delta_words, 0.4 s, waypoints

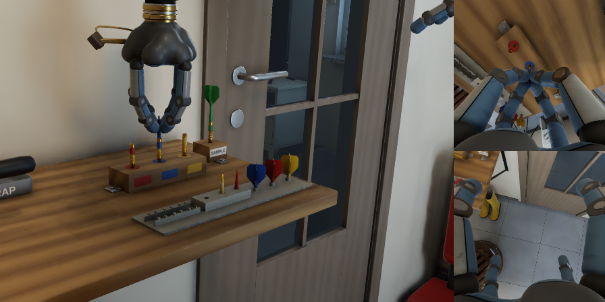R 445 113 1139, -51 77 38, 85 40 33, 195, tips 0 -110 179, 109 0 179, 0 109 179, -109 0 179. L -112 256 1050, 0 100 0, -81 0 59, 8, tips 0 14 178, 14 0 178, 0 -14 178, -13 0 178. Base. Camera 363, 1 28 96, 100 -4 0

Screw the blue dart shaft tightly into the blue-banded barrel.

R right 0t500500500m500500500 L away 1 ccw 47 open 7t500504501i505500501m500496501r495500501 B500500500
